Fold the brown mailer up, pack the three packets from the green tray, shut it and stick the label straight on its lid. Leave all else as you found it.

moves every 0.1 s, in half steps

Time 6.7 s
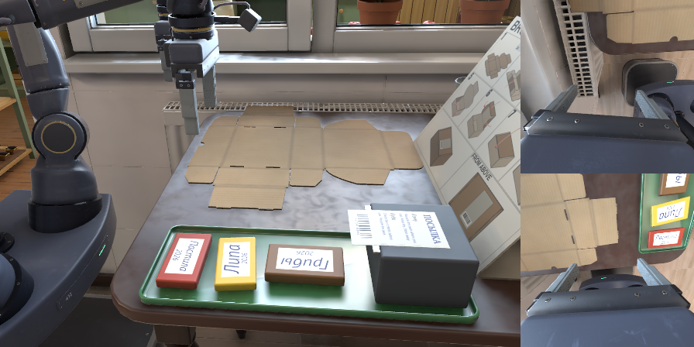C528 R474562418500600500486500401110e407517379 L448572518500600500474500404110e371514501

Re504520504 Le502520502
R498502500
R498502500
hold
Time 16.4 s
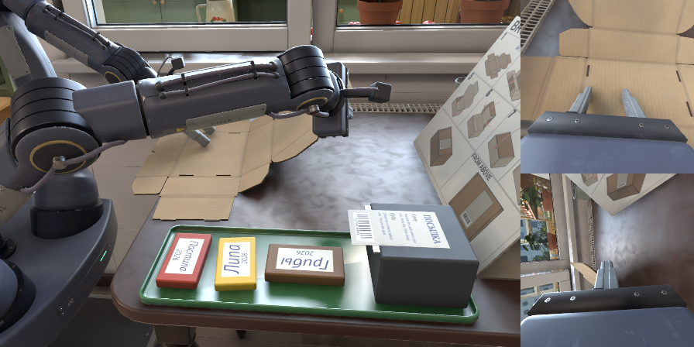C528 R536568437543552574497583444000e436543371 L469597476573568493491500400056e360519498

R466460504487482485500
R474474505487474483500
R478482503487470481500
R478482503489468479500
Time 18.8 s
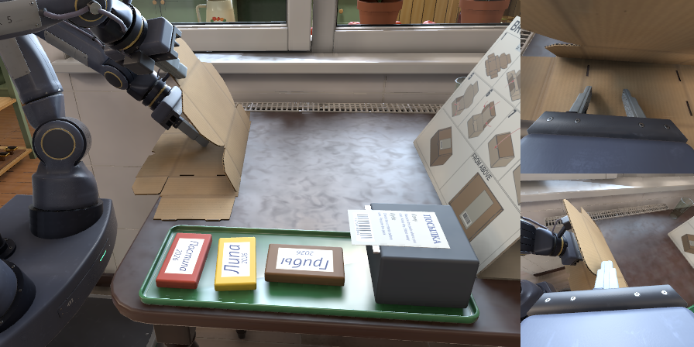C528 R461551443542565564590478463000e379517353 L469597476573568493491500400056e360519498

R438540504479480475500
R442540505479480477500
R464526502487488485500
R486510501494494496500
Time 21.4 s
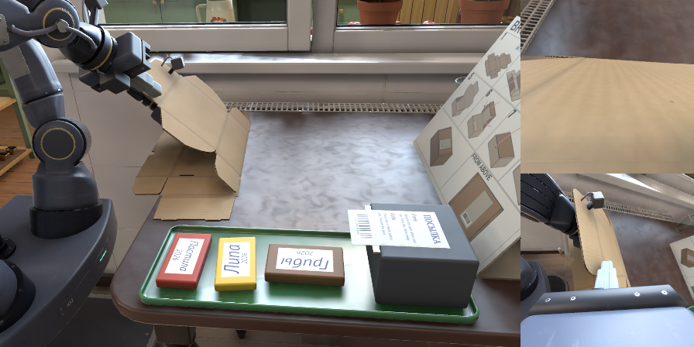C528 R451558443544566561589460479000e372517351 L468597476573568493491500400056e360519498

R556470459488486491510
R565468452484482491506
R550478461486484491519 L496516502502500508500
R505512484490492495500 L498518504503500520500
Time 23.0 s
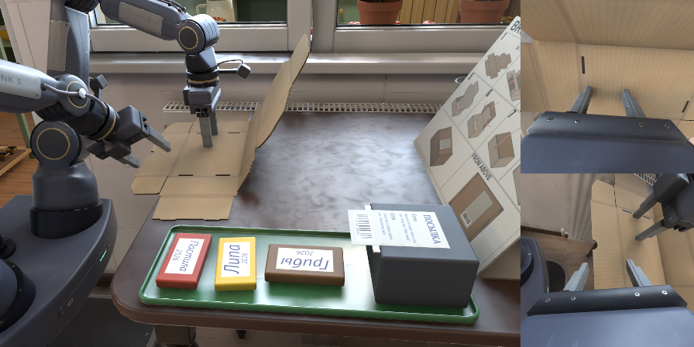C528 R442596452541573555589454495070e384516359 L469599476500600500490500400056e398519507

R522536497 L500514500504500534500
R522510497 L500514500503500524500
R522478499500500500496
R518456499
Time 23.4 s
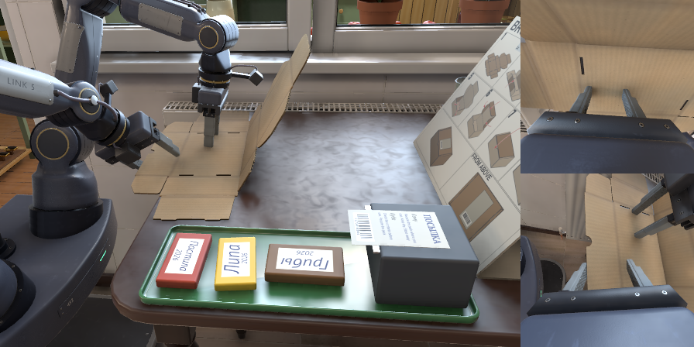C528 R446597451540573555589455495071e388516360 L469598476486599501490500400056e408521506

R518448499502502500489
R524448499
R530450500
R536456498500500500500
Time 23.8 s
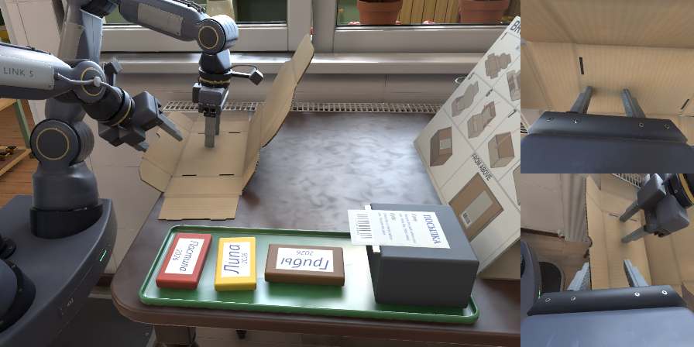C528 R450587451540573555589455495061e387517357 L469598476487599501491500400056e408521506

R540464498500500504500
R544478496501502514500
R548488497503502524500
R548500497504502530500
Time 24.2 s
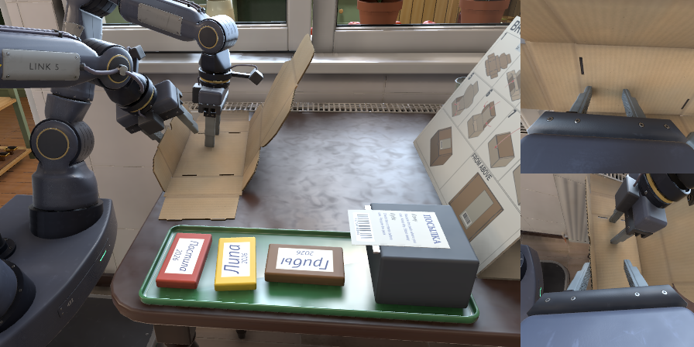C528 R458584451531577555594467494061e394518357 L469598476487599501491500400056e408521506

R550508497504500530500
R548516497503500524500
R544520496501500516500
R530518498500502508500
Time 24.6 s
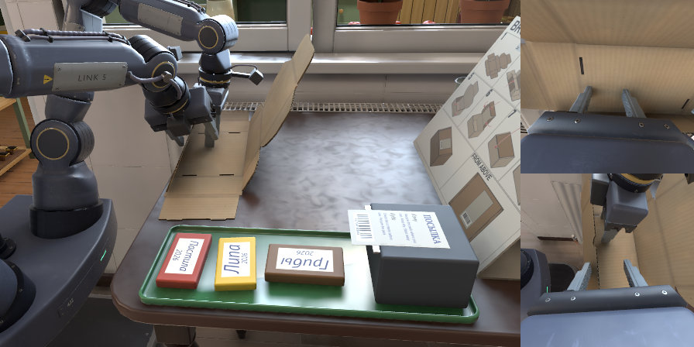C528 R467586450518580557598482494060e407523357 L469598476487599501491500400056e407521506

hold
hold
hold
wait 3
R498496496
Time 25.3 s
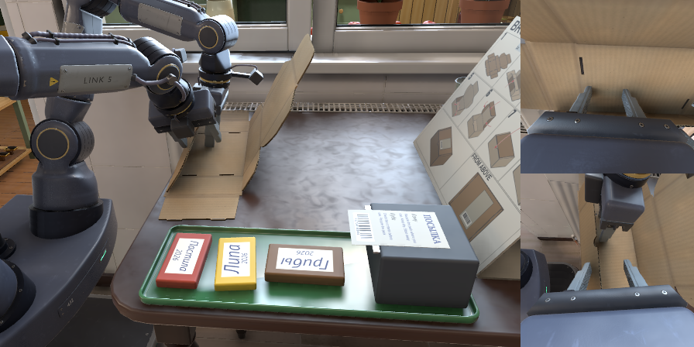C528 R467587450518580557598483493060e408524358 L469598476487599501491500400056e408521506

R487462487500500504500
R477428475500500508496
R480424467501508510500
R490446463503516514490
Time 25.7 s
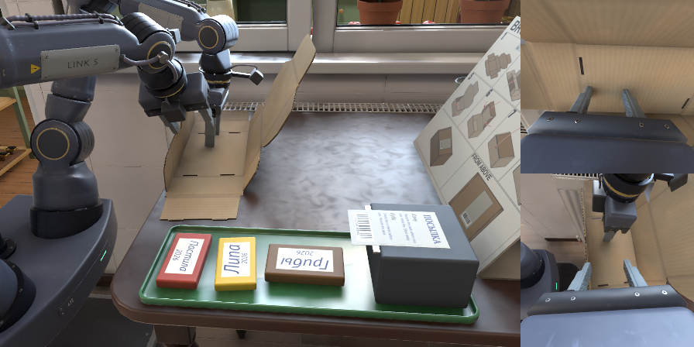C528 R464577446515581557599487491060e403522355 L469598476487599501491500400056e407521506

R500474466503524520500
R506490468505528522484
R506498470505532524500
R506498468505532524494 L494516502
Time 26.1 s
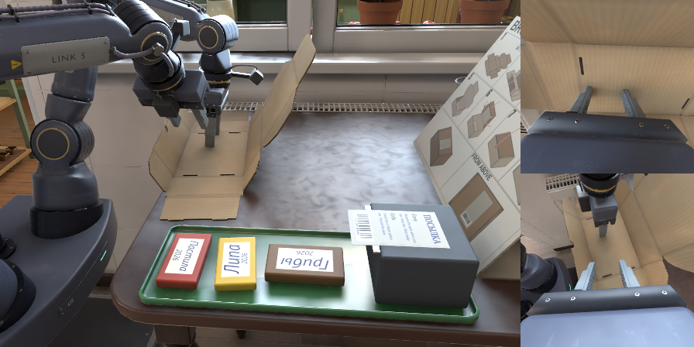C528 R465573439514581556596503472044e399521354 L469598476487599501491500400056e408521506

R506496470505530524500
R508498468505530524494
R508498470505532524500
R508498468505532524494
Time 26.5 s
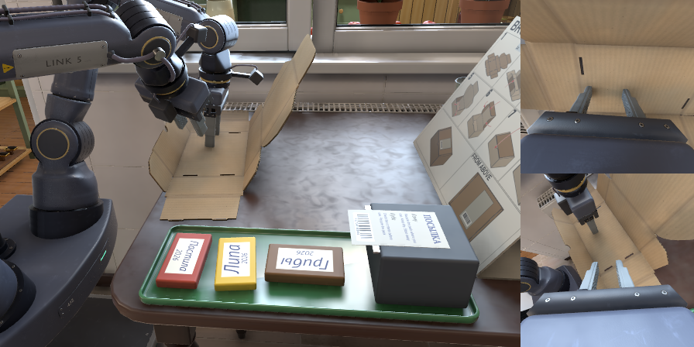C528 R467573433512582556586520452032e397521353 L469598476487599501491500400056e407521506

R506496470505530524500
R506498468505530524494
R506498470505530524500
R508498472505530522500
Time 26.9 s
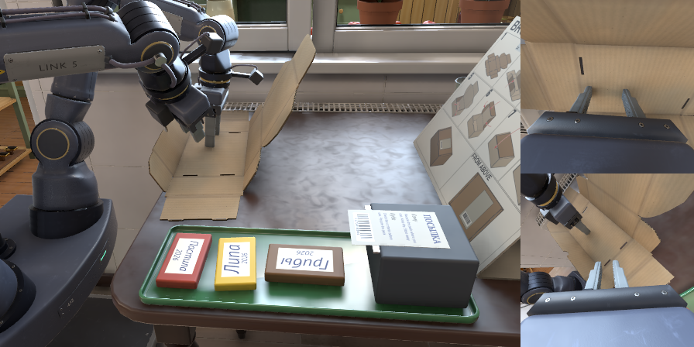C528 R468573426510582557568536436020e396521352 L469598476487599501491500400056e407521506

R503498482503518514500
R500498494502508506500
hold
hold
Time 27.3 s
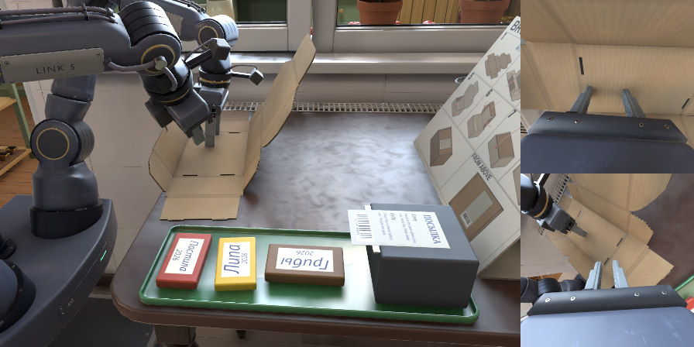C528 R469572424510581557560541431020e395521351 L469598476487599501491500400056e407521506

R506502494503510510496
R515504487507520520492
R521506483509528527500
R521504487508528529489
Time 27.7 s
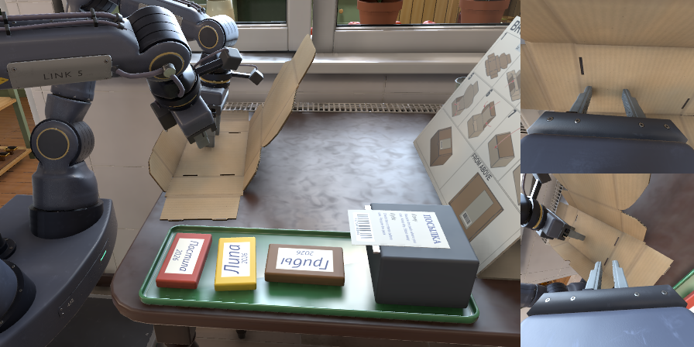C528 R471573422507580559546550427012e398521351 L469598476487599501491500400056e407521506

R521504487510528529500
R521504485510528529500
R519504485509528527500
R521504485509528527493
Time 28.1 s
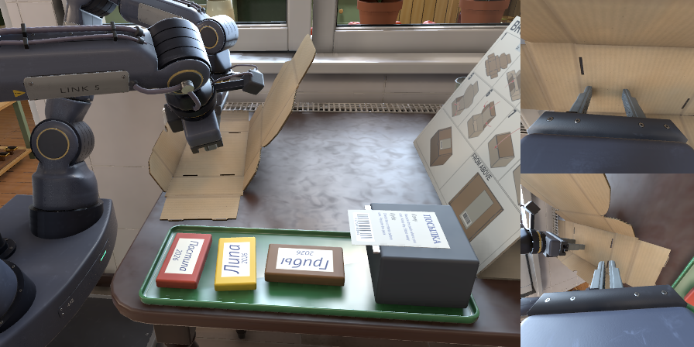C528 R476574419504577563520562424008e402523351 L469598476487599501491500400056e407521506

R523506485509526525500
R535510484511524523500
R561516483511514515500
R589526483512506505500
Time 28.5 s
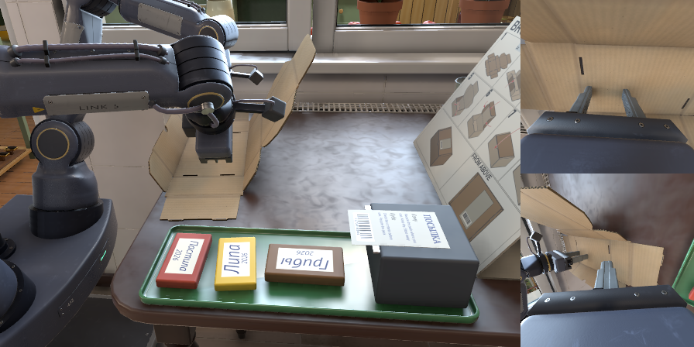C528 R484576416502573568498568427000e408526351 L469598476488599501491500400056e407521506

R603542486
R592554495
R551556517494502496500
R508554537488504493500
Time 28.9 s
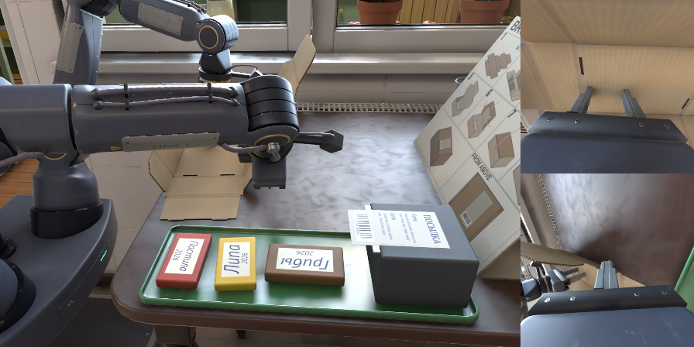C528 R501587415503572570497570428000e424536353 L469598476487599501491500400056e407521506

R483548549484506491500
R478544543484508493500
R463516524480506493500
R448484501474506493500
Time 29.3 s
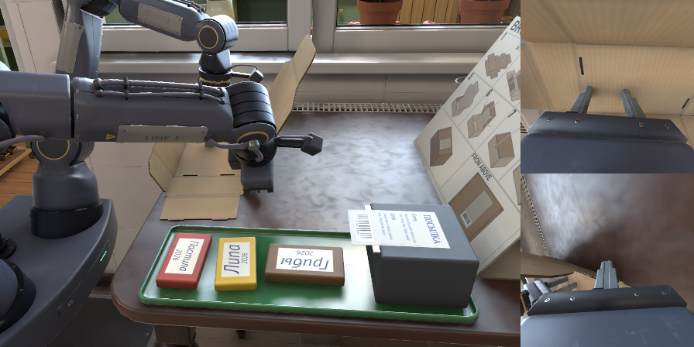C528 R497594422510579561497562421000e420532358 L469598476487599501491500400056e407521506

R438472501470506490500
R441472513471508488500
R452472529473508484500
R463472544475508483500
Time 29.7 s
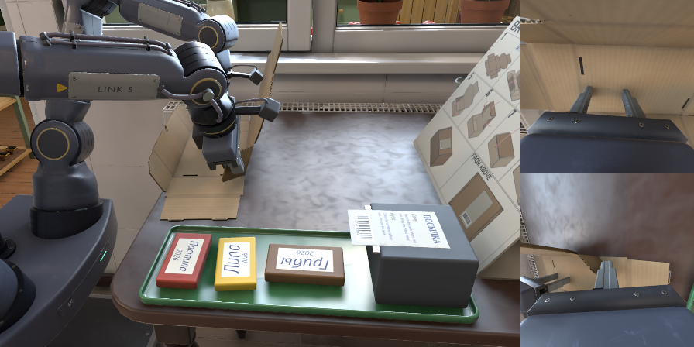C528 R486589425520588543497544410000e407522362 L469598476487599501491500400056e407521506

R479478555477508483500
R494484564477508483500
R512498565477506483500
R527508562477506483500
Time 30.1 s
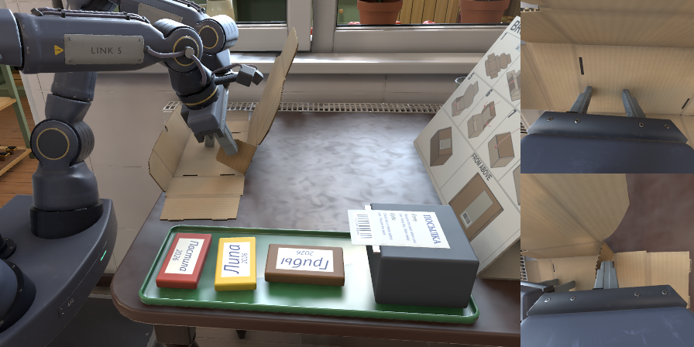C528 R484586436533591527497529404000e404520373 L469598476487599501491500400056e407521506

R537520552477504483500
R542526542479504483500
R531522524487502489500
R512500509
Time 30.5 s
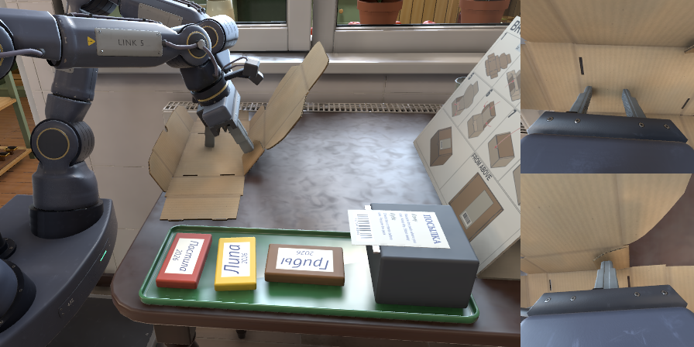C528 R492590445542590513497516401000e409522387 L469598476487599501491500400056e407521506

R504458498
R504422498500500500510
R497424490497500510508
R485454483493498522515
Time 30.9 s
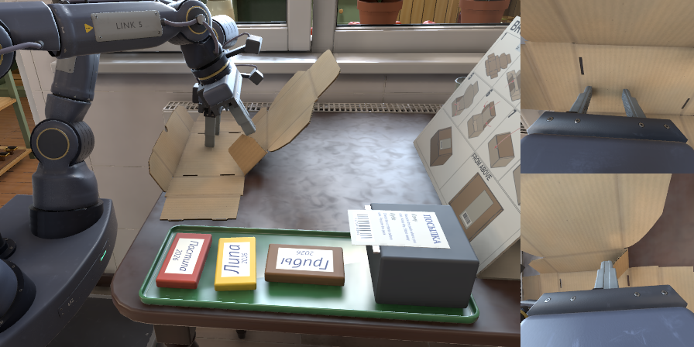C528 R492579445541590512496515401000e409522387 L469598476488599501491500400056e407521506

R478474473490498531500
R474486472490496535524
R472488470490496535500
R472488470490496535522
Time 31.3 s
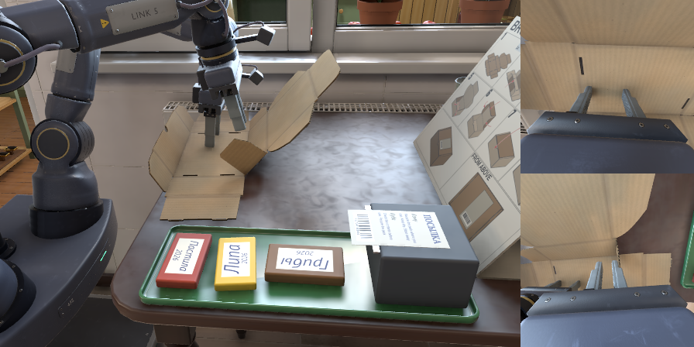C528 R487575439519598507496508400024e414525388 L469598476487599501491500400056e407521506

R472488468490498537500
R474490472490498535500
R481494483493498522500
hold
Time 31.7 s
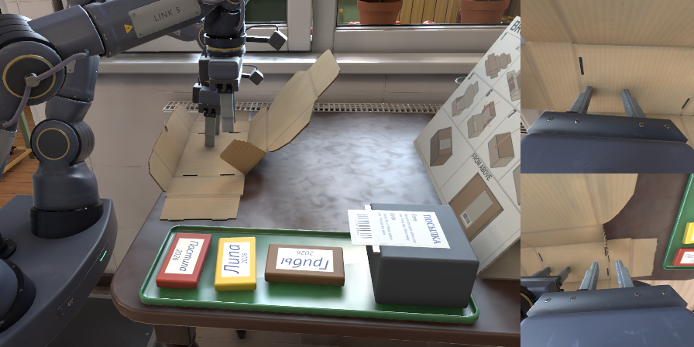C528 R483573434497600501497501400032e421530391 L469598476487599501491500400056e407521506

R496498498500500502500
hold
R500500500
R500504500500500500497
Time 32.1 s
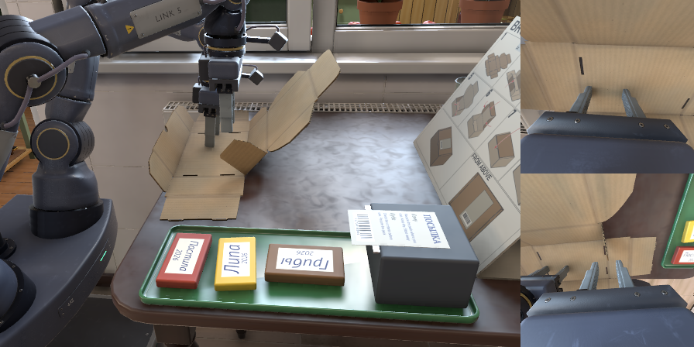C528 R482573434496600501497500400032e421530391 L469598476487599501491500400056e407521506

R506518500500500508497
R510536499499500516500
R506552500499500516500
R496554500500500506496
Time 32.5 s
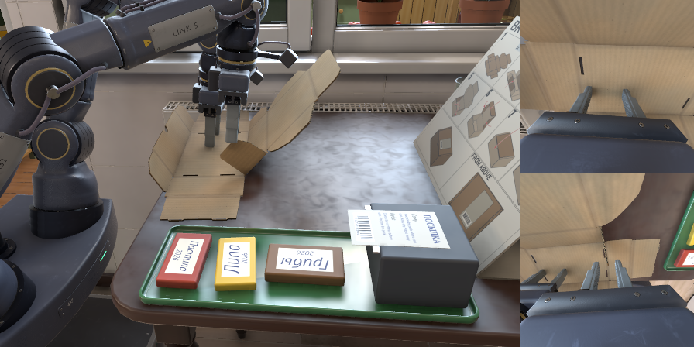C528 R484580433487599500497500400029e426534393 L469598476487599501491500400056e407521506

R492554502
R492550500
R494532500
R496512500
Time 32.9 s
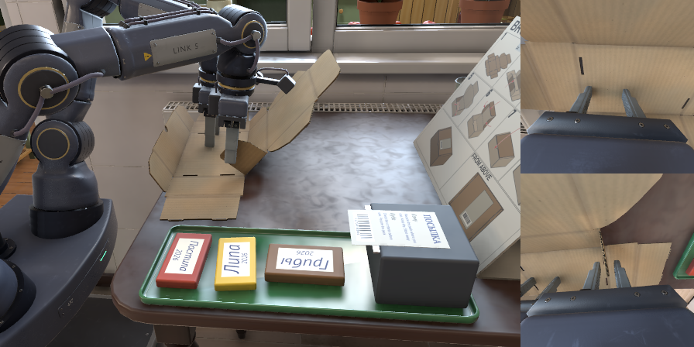C528 R483589434487599500497500400025e425533391 L469598476487599501491500400056e407521506

hold
R500500500502500500476
hold
hold
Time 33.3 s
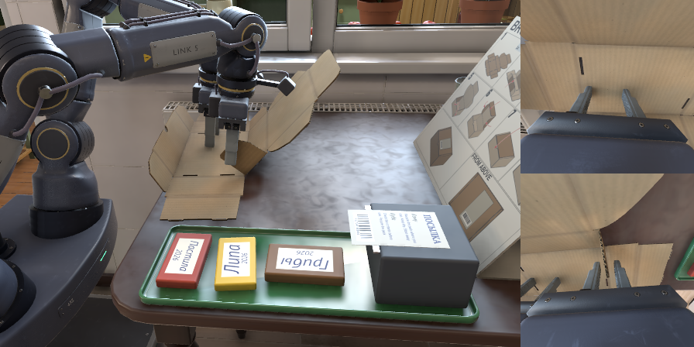C528 R483590434487599501497501400020e425533390 L469598476487599501491500400056e407521506

R498498500
hold
hold
hold
hold
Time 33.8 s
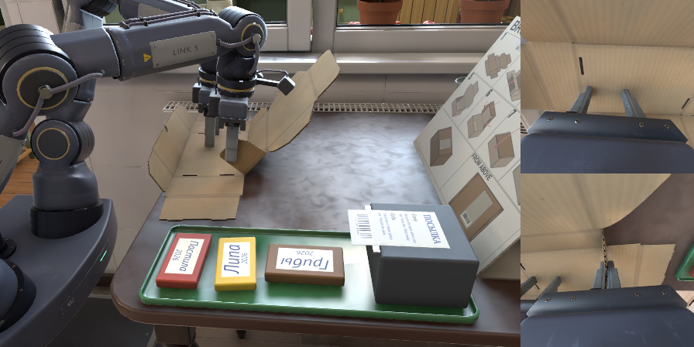C528 R483590434487599502498501400003e425533390 L469598476487599501491500400056e407521506

R498498494496502498500
R496502494497502486500
R490504493498502472500
R488508493496502466500
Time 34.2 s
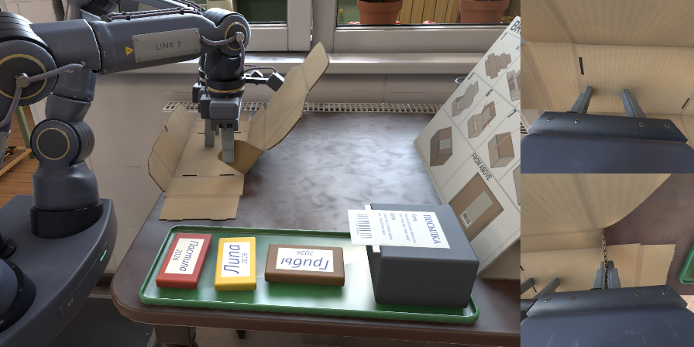C528 R481590434500600502498502400003e420529388 L469598476487599501490500400056e407521506

R490508493496502466500
R490508493496502464500
R492510494496502464500
R492510494496504464500
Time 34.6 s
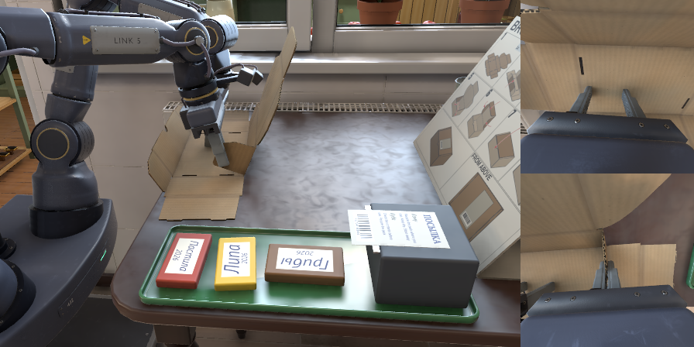C528 R479592435525597500498501400003e408521384 L469598476487599501490500400056e407521506

R494512494496504464500
R494512494498502464500
R494512492498502466500
R496514494498502466500
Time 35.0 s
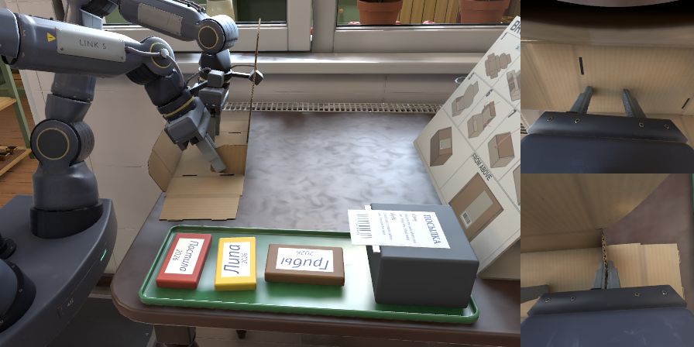C528 R478595435549587500498501400003e398517383 L469598476488599501490500400056e407521506

R496516494498504470500
R498520494499502482500
R498522494498502494500
R500520492
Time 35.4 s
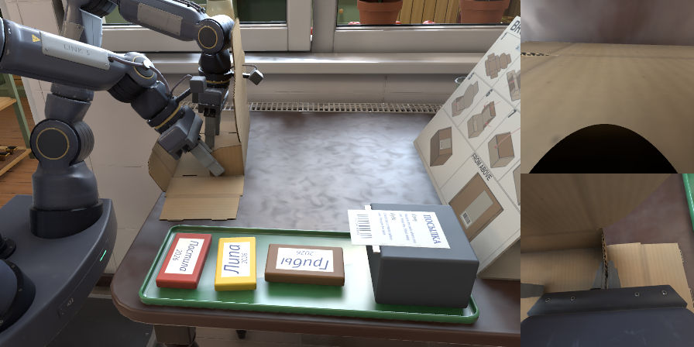C528 R477596435560580499498501400003e393516384 L469598476488599501490500400056e408521506

R500520492
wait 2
L494500502
L496482504500500502485
L501462510490496497500
L509450515480494491468
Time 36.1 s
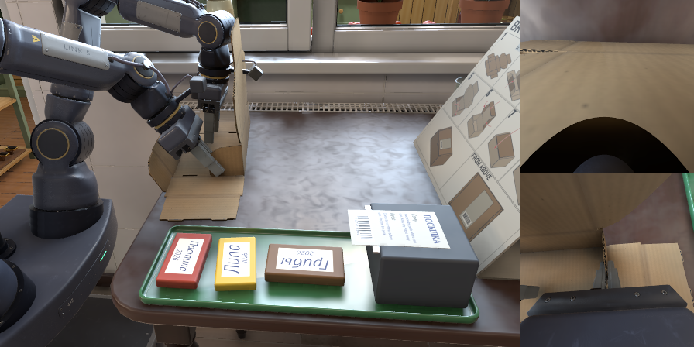C528 R477596435560580499498501400003e393516384 L469595477488599499491498400056e405520506

L513446521473492486500
L517448523471490484460
L518456533469492488460
L517466545468496494460
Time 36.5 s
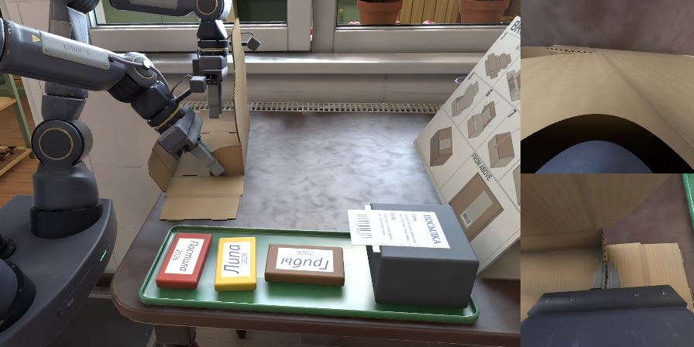C528 R477596435560580499498501400003e393516384 L473585483498598478496478402039e397519507

L519474553466498498469
L521480557466500500475
L521482559464500502500
L523482557466500500500
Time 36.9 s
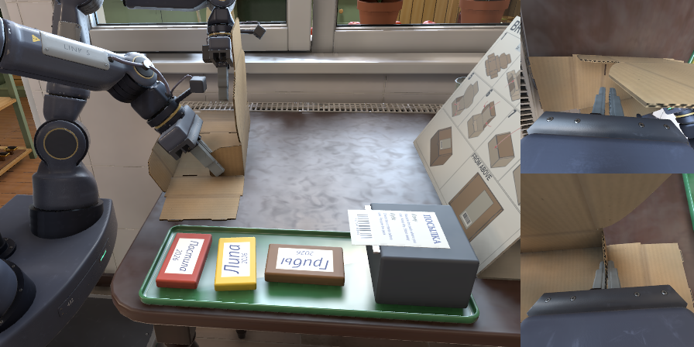C528 R477596435560580499498501400003e393516384 L477580494498589455497455411000e400520510

L539490550472496494500
L562498540479492489500
L581502521486494491500
L584506501
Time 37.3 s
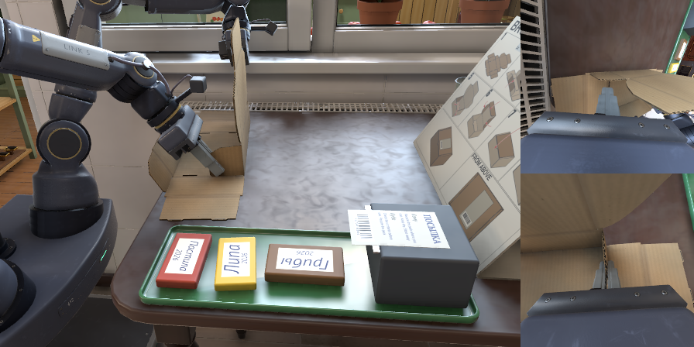C528 R477596435560580499498501400003e393516384 L488579503505581441497441419000e411526515

L559524481492500500500
L528542470484498501500
L510554467478498501500
L502550468480498499500
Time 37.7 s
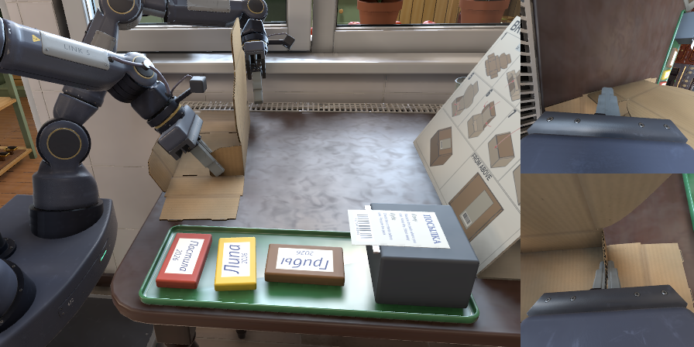C528 R477596435560580499498501400003e393516384 L497587498504575433498434425000e419531517

L479532487488496495500
L452512503497492490500
L438498506505484482500
L442496495511480479500
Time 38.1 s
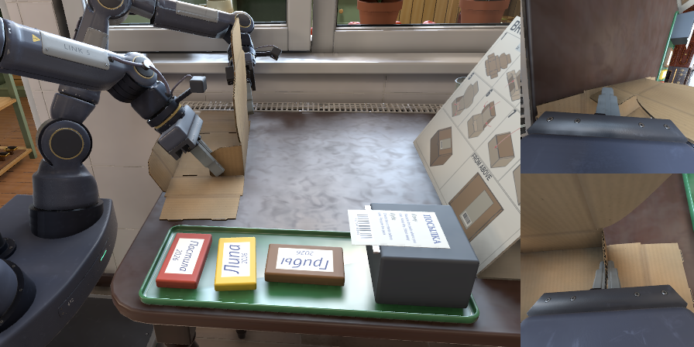C528 R477596435560580499498501400003e393516384 L490591497513571431497430428000e410526517

L447498481519482479500
L455500473525486481500
L462498464529490486500
L470498458533494492500
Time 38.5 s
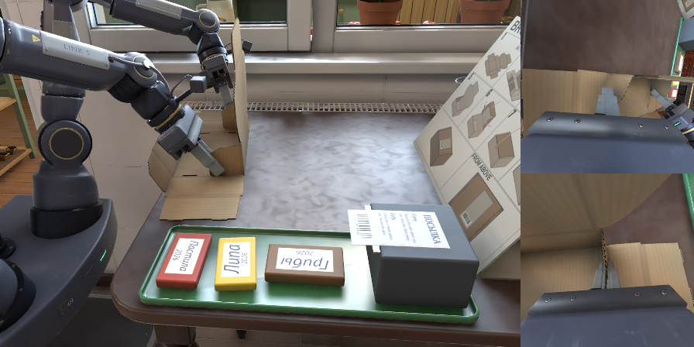C528 R477596435560580499498501400003e393516384 L480591493531578445497443418000e391518508

L483498453536498494500
L493500452536498494500
L503500448536498494500
R498516502 L511502451534500494500
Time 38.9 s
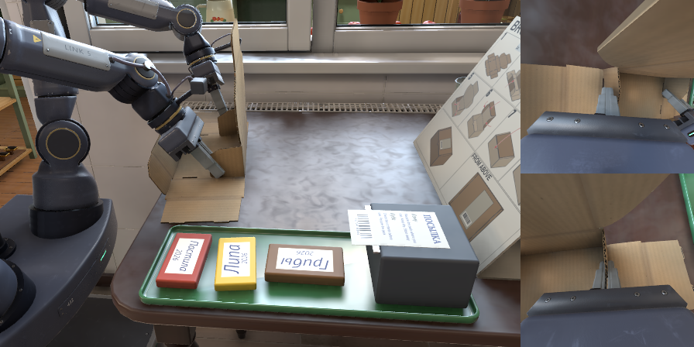C528 R478597434560580498496500400003e393516384 L478591484536588467497466406000e383517504

L518500457534500494500
L522500463535500492500
L530498468535500492500
L532498472533500492500
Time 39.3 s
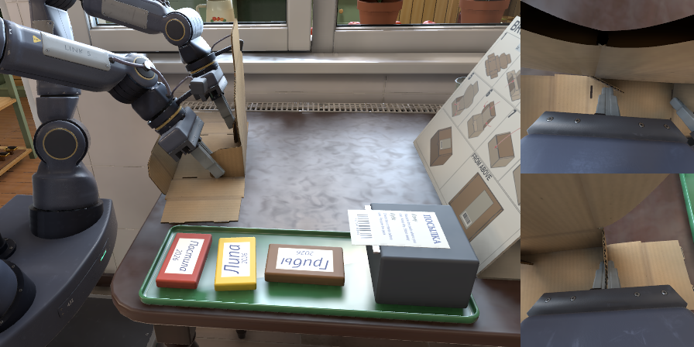C528 R478597433560580498496500400003e393516384 L483591476540591490496491401000e387517506

L523498485520498495500
L508492494
L496462500
L484432501
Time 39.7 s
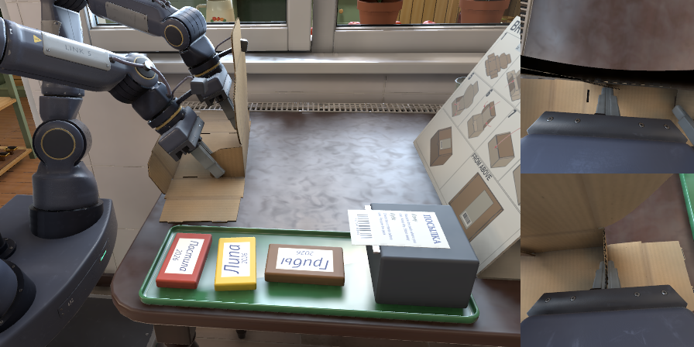C528 R478597434560580498496500400003e393516384 L485588474542591499497500400000e391518507

L471428514500500498500
L458446526500500496500
L447470543500500496500e412494469
L443484551500500494500e408498465
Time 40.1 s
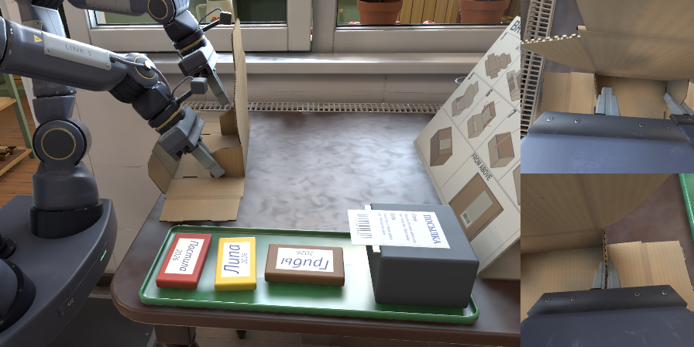C528 R478597434560580497496500400003e393516385 L477577479544590499497500400000e377517503

L462494536e441500477
L483498513
hold
hold
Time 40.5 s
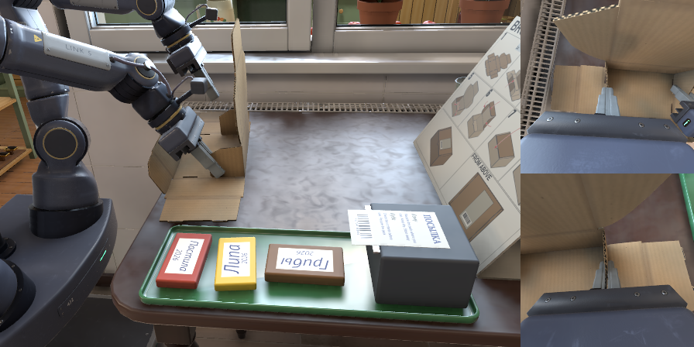C528 R478597434560580498496500400003e394516385 L473576484546589499497500400000e369517500

hold
hold
L500500500
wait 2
L467502520500500498500
L434504538498500494500
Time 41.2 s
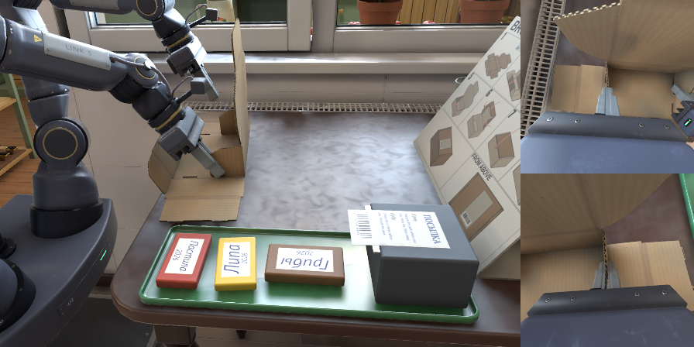C528 R478597434560580498496500400003e393516385 L471577485546589499497500400000e367517499

L414510539499500486500
L414520529499500482500
L410524525499500480500
L415526523499500482500
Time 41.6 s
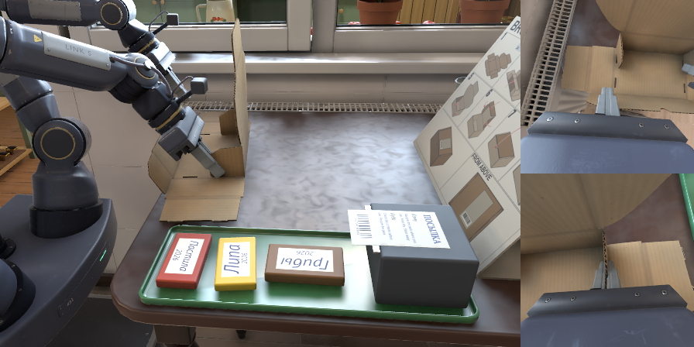C528 R478597434560580498496500400003e394516385 L453580492556583498497500400000e342525492

L429534520501500484500
L455546515501500488500
L496564508500500494500
L528572504
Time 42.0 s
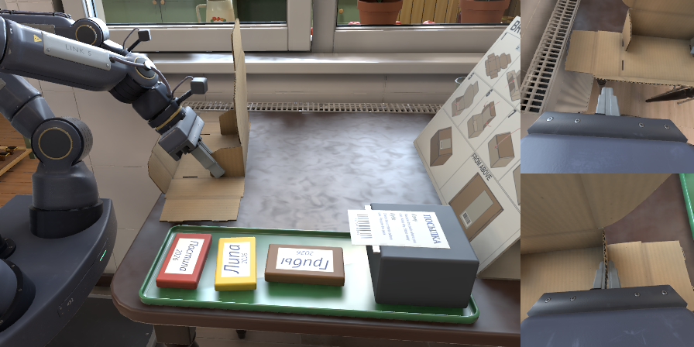C528 R478597434560580498496500400003e394516385 L443589496564577498496500400000e329534490

L550542505500500506500
L556498509501500510500
L558476505501500520500
L556476495502498530500
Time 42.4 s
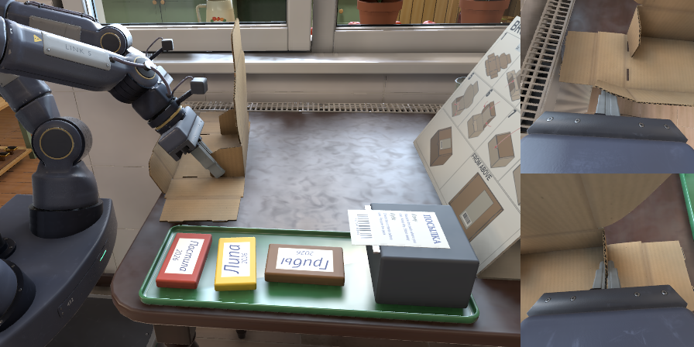C528 R478597434560580498496500400003e394516385 L454593497557582498496500400000e345524495

L549480483502498534500
L542482472502500534500
L530482462500500534500
L521484453500500534500
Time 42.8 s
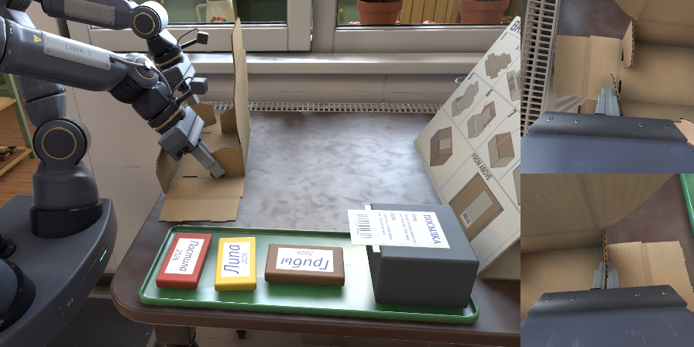C528 R478597434560580498496501400003e393516385 L462589492535594499497500400000e366517499

L507488446500500534500
L495494442502500534500
L479500445502500534500
L469508450500500534500
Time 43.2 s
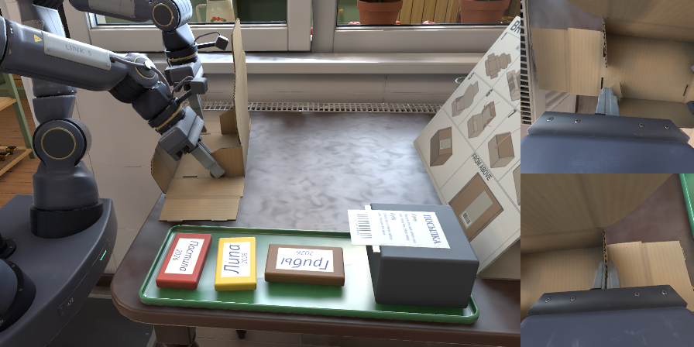C528 R478597434560580498496500400003e393516385 L462588481512599500497500400000e381517505

L458516456501500524500
L454522463499500512500
L467516478500500504500
L484500493
